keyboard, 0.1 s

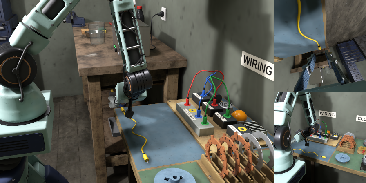R -56 466 983, -20 61 76, -97 0 -26, 40. Base. Camera 516, 0 39 92, 100 1 0

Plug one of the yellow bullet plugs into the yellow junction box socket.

> a1 f4 w1
